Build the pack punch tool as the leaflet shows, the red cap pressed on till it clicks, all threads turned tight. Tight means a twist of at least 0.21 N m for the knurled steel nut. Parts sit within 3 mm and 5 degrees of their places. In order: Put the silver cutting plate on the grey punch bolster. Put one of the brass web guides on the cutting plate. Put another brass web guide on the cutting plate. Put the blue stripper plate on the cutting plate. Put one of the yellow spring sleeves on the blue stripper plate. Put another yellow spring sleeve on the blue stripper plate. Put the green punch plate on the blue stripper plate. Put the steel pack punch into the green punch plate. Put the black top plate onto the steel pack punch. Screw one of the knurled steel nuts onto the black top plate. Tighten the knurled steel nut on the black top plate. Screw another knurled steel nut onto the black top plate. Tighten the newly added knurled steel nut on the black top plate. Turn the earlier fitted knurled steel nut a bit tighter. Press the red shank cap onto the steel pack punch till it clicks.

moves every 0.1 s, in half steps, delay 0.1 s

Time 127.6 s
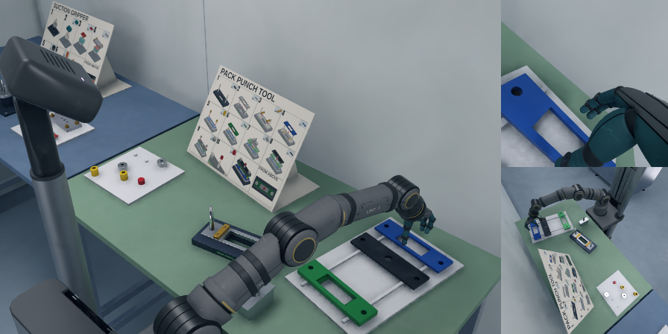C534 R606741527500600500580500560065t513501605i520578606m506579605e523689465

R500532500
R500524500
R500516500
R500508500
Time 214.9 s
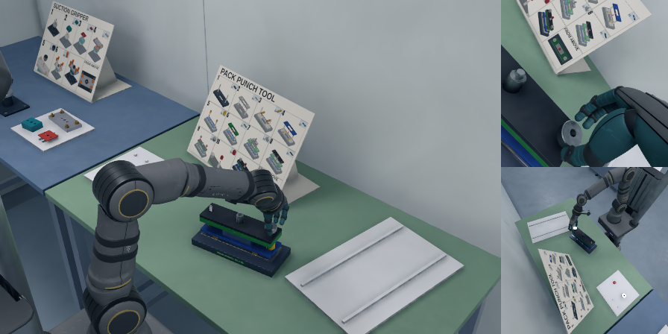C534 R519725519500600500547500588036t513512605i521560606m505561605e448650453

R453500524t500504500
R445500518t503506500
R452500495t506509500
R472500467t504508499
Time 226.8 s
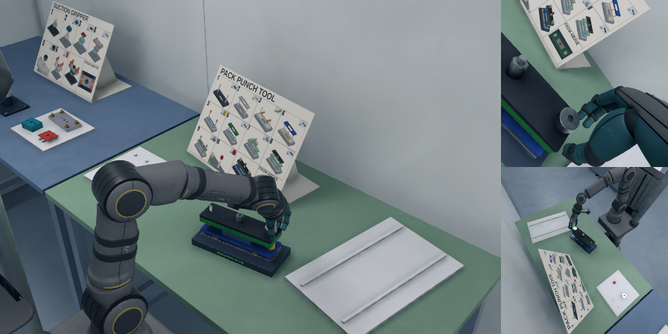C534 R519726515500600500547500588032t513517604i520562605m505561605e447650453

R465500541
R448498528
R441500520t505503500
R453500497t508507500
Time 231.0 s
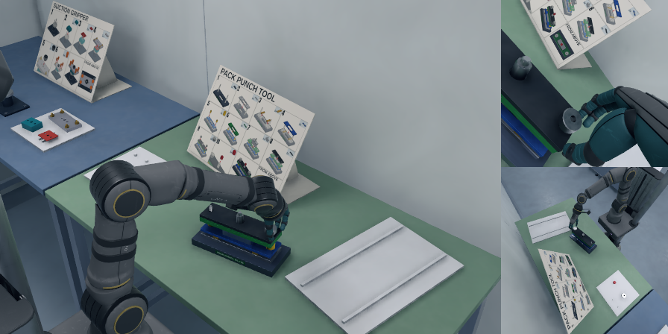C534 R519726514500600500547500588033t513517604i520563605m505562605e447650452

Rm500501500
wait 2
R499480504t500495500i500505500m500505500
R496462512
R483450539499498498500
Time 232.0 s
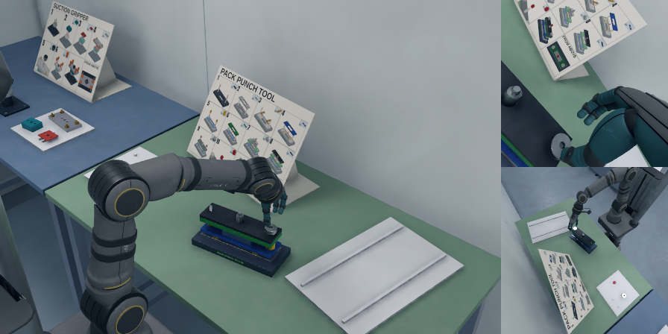C534 R515719523500600499545501589042t513512604i520567605m505567605e446650453

R432494626497490497500
R427498623499490496500
R422500621499490496500
R417502618501488496500
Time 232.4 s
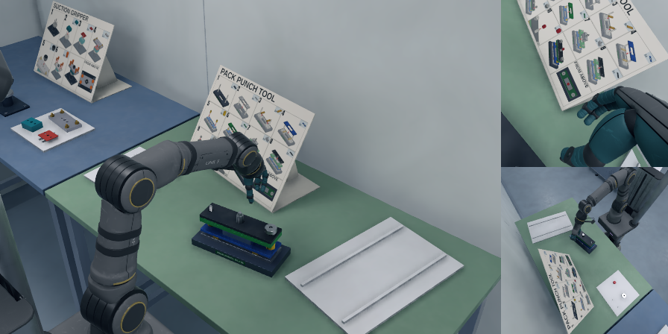C534 R504718543502600496540502592042t513512604i520567605m505567605e448651461

R414504615501488496500
R411506612501488496500
R407508607503488495500
R402508604504486494500
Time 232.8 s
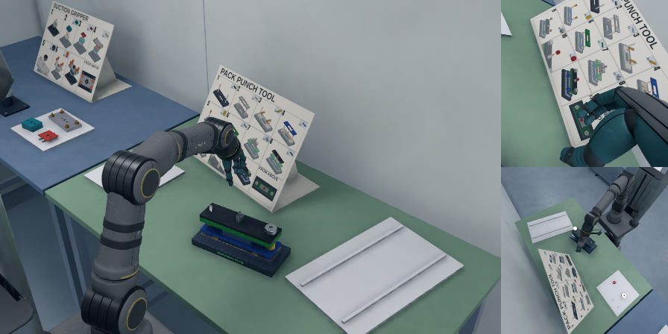C534 R490718563505600496534502594042t513512604i520567605m505567605e448654470

R398510599505486496500
R397512595505486496500
R396514593508486497500e468536561
R394514592509484497500
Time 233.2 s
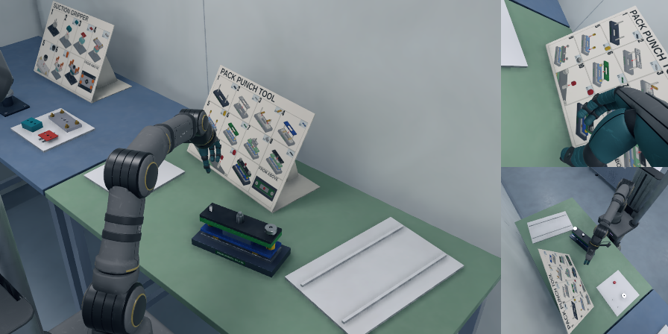C534 R474720580508600498527500596042t513512604i520567605m505567605e445659480

R391516591509484497500
R389518585510484499500
R388520581511484501500
R384520574511484503500
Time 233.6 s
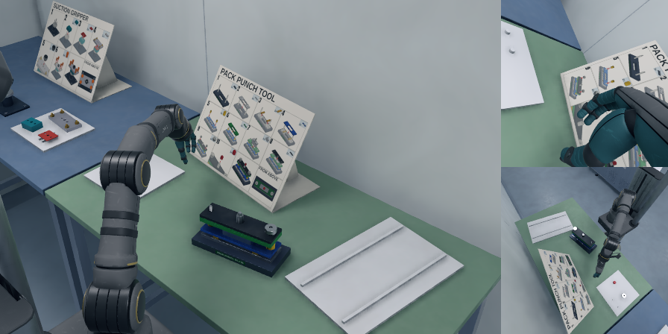C534 R456723595510599503518495598042t513512604i520567605m505567605e439666490

R379522567514484504500
R376526558514482504500
R373530548515482506500
R371534536513482506500
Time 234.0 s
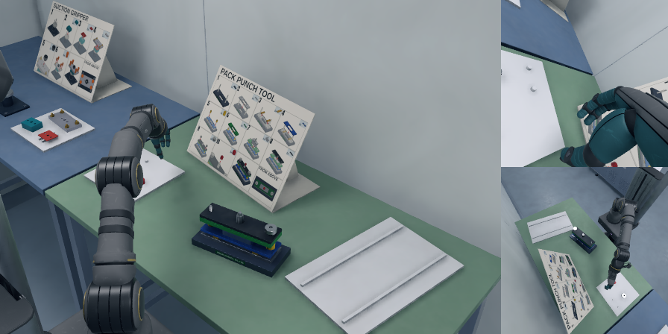C534 R436726607508599510510489599042t513512604i520567605m505567605e434675498

R372536526513482508500
R382536512513484508500
R400532504511486509500
R434520499
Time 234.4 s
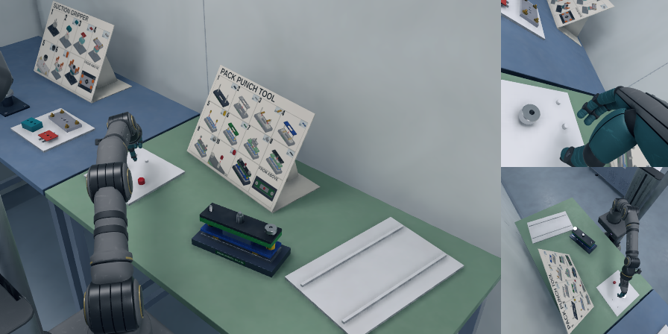C534 R414732613502598518500482598042t513512604i520567605m505567605e427681501

R468510498
hold
hold
hold
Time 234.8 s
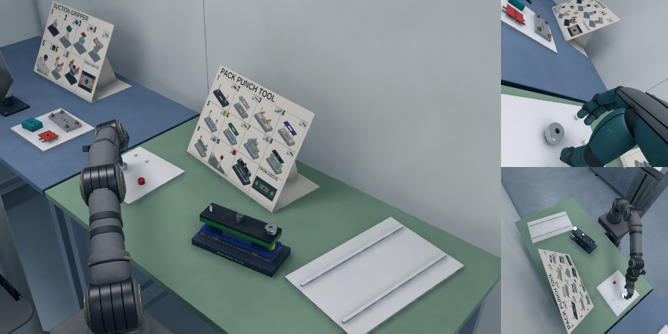C534 R405735613499598521497479598042t513512604i520567605m505567605e424682501

hold
hold
R504498499
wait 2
R497522509
R492544520
R491556524
R492550521
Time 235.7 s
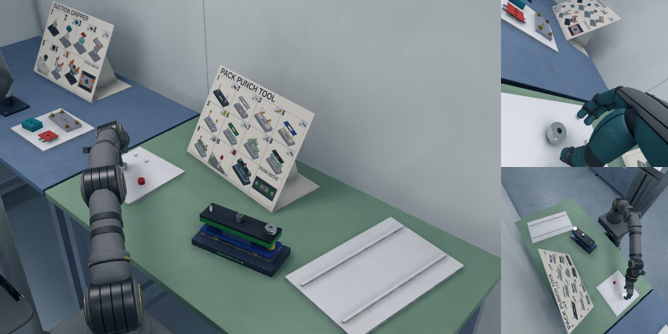C534 R405738614499598521497479598042t513512604i520567605m505567605e424685503

R496536514
R497528509
R498520507
R499514504
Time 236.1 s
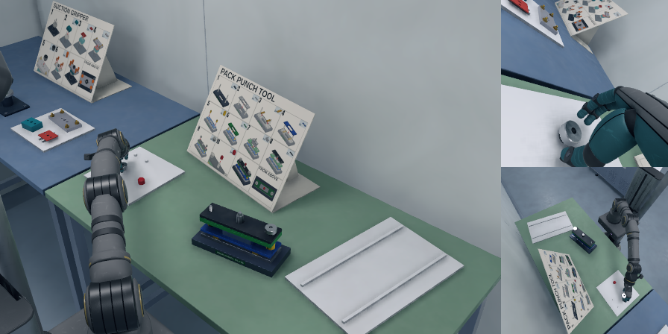C534 R404745617499598521497479598042t513512604i520567605m505567605e423692506

hold
hold
R502500499
hold
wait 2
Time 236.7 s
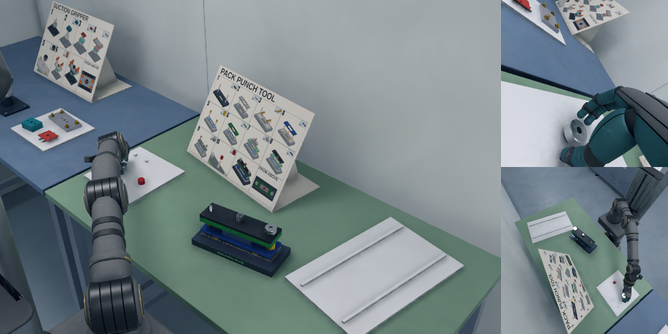C534 R403747618499598521497479598042t513512604i520567605m505567605e423695506

hold
Rt500506500i500495500m500495500
hold
Ri500495500m500495500
Rt500504500i500495500m500495500
Rt500504500i500495500m500495500
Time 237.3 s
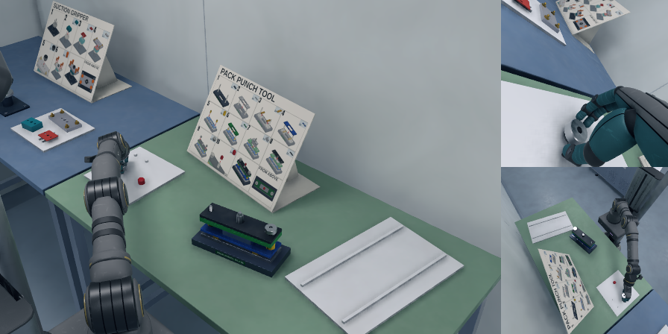C534 R403747618499598521497479598033t513517604i520562605m505562605e423695506

Rt500504500i500495500m500495500
Rt500504500i500499500m500495500
Rt500502500i499498500m500499500
Rt500507499i499496499m500498499
Rt501512497i499493498m500496498
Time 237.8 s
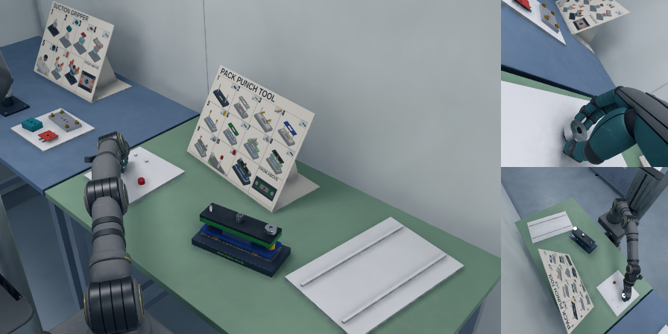C534 R403747618499598521497479598026t513519605i520559606m505557606e423695506

Rt500509497i499495498
R502500499t500510498i499493499m500495499
hold
R502498499t501511498
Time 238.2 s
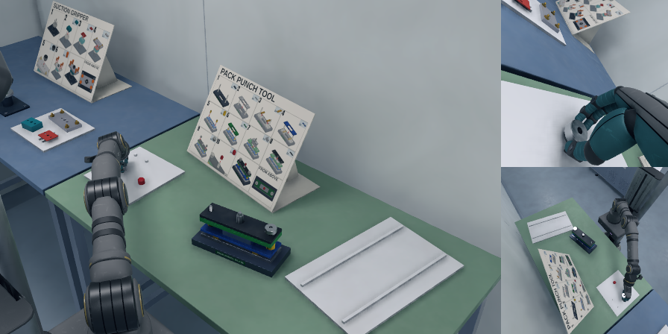C534 R403748618499598521497479598024t513520604i520557605m505557605e423695506

Rm500495498
R502496499t501512497
R504486499
R508470497
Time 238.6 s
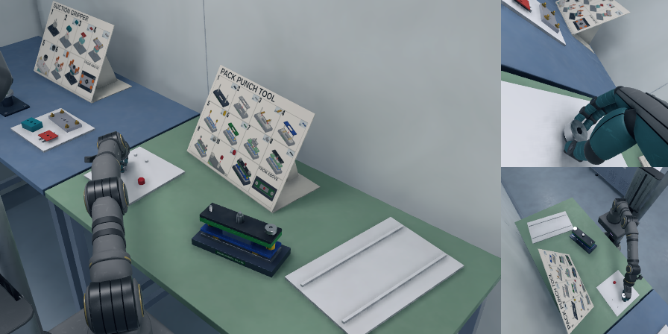C534 R403747618499598521497479598024t513520605i520557606m505556605e423695506

R526450496500504500500
R554436493500508500500t501513497i499493498m500495498
R584432485500512500500m500494498
R606432476501516502500t501514496i499492498
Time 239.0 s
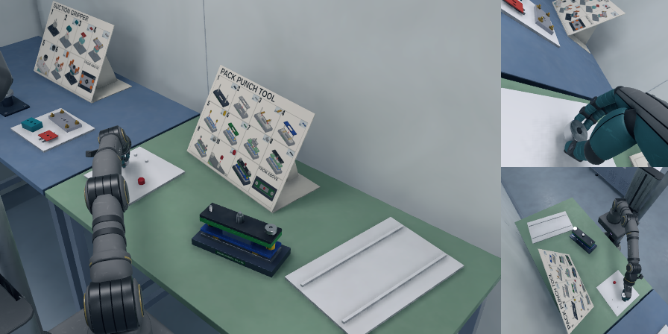C534 R407741618500598521499479598024t513520604i520557606m505556605e424691505

R617436465501518502500
R622438455501518502500
R622442447500518500500
R618444438498518501500
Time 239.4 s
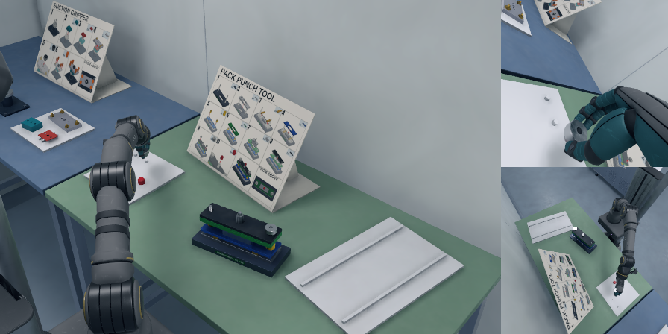C534 R425731613501598521508479597023t513520604i520557606m505556605e430678500

R613448429498518501500
R609450422498518501500
R604456413500518500500
R599460404500518500500
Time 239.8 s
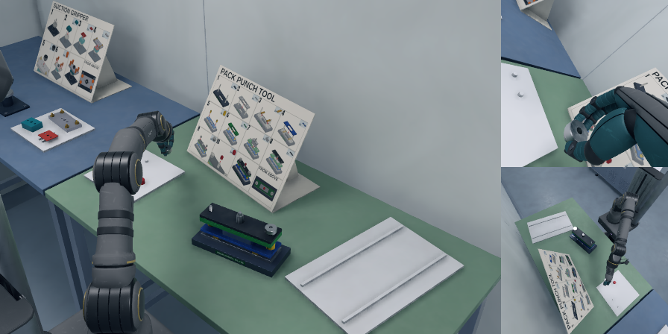C534 R444722602502598521518479596023t513521604i520557606m506556605e436666490

R594466397498518501500
R588470391498518501500
R580476385498518501500
R572482379500518500500
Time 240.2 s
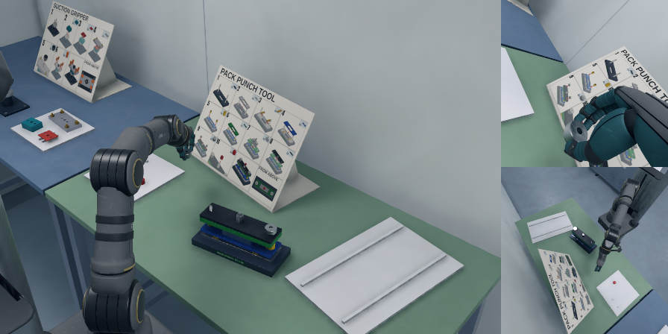C534 R459716586504598521527479594023t513521604i520557606m506556605e439656476

R563490374498516501500
R558496369497516499500
R551504367497516499500
R542510366497518499500
